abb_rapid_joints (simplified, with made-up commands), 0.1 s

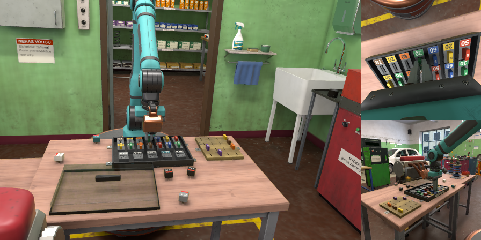R joints 27 -5 131 0 56 0, 470 -208 41, -2 1 -100, 44 90 0, 7. Camera 1367 -803 532, -72 60 -36, 62 78 7
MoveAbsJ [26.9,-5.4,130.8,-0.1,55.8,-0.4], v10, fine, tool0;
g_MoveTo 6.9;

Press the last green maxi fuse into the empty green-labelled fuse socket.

MoveAbsJ [26.9,-5.1,131.4,-0.1,54.3,-0.4], v30, fine, tool0;
g_MoveTo 0.0;
